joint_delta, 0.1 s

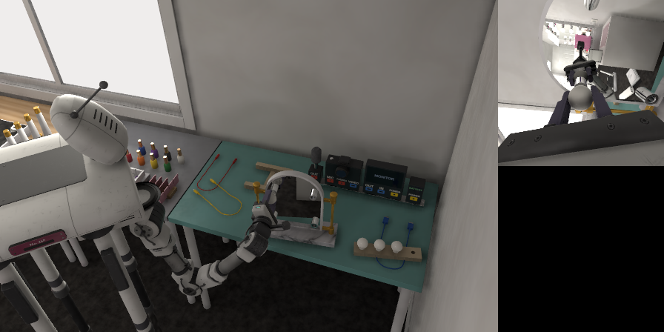R joints 24 10 6 130 -96 87 30, 682 1 235, 60 80 -1, 27 -21 -94, 37. Torso joints 613. Base. Camera 252 -1094 1415, 23 72 -66, 93 -37 -8

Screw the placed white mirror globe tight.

R497503502498497497820496 B500500500
